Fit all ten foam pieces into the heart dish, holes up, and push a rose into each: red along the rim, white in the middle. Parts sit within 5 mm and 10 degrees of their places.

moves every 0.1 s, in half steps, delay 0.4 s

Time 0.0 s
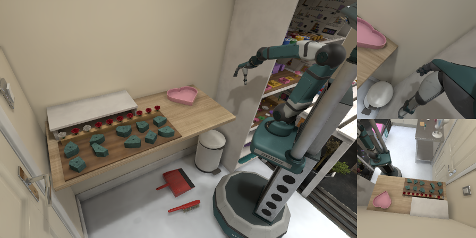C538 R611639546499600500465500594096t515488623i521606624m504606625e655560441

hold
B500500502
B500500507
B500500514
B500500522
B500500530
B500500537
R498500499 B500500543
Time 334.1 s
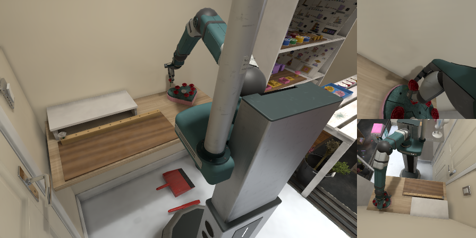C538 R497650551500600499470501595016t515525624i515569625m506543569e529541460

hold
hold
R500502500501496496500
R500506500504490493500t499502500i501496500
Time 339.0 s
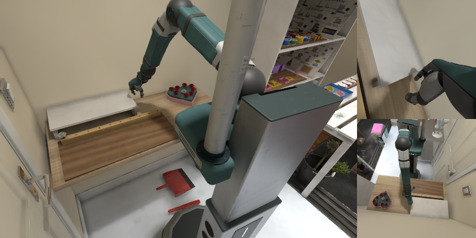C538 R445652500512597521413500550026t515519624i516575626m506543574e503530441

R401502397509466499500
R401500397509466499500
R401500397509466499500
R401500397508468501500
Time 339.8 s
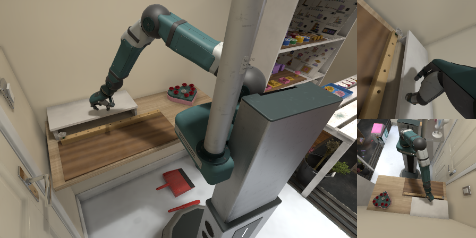C538 R404652461501593536400500502026t515519624i516575626m506543574e484534420

R414506408508476502500
R423512419505480504500
R442514439503486503500
R463514459501492503500
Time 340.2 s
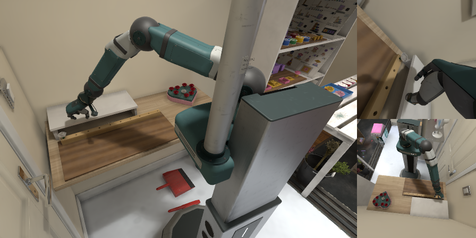C538 R384653441492591541402501481026t515519624i516575626m506543574e477541409

R483508480
hold
R499498497500500500500
hold
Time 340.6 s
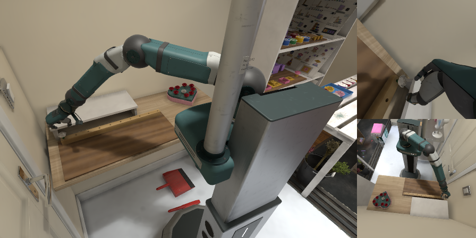C538 R369655427486589543405501468026t515519624i516575626m506543574e472552401

hold
hold
R500512500t500497500i499502500
R499526502
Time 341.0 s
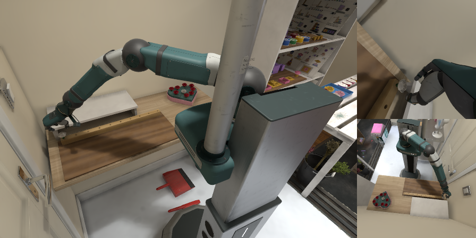C538 R368656425486589543405500468026t515519624i516575626m506543574e471555400

R499538502
R499536502i500501500
R502532501
R500524500
R500514500
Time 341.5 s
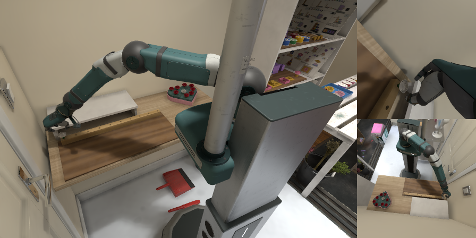C538 R368658425486589543405500468028t515517624i515577626m506543574e471557400

hold
hold
hold
Rt500512500i500488500
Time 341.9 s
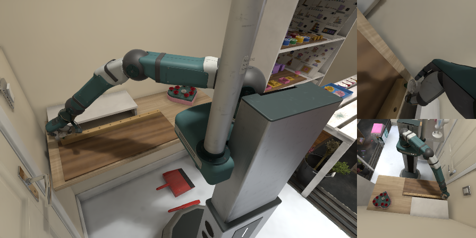C538 R368665425486589543405501468030t515516624i515578626m506543574e470563400

Rt500504500i500496500
Rt500504500i500496500
Ri500496499
Rt501503499i501494499m500500498
Rm500500497
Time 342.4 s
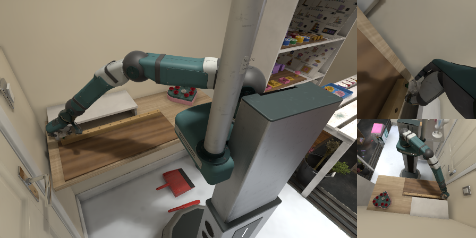C538 R368665425486589543405500468026t515518624i515575626m506543574e470564400

R500494500t500504499
R500484500m500500497
R500470500
R500452500
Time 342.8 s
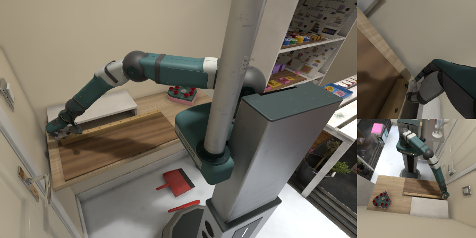C538 R368665425486589543405500468021t515521624i515570625m506543573e470564400

R502440501
R502432501
R515436513500502500500
R537442535500506500500
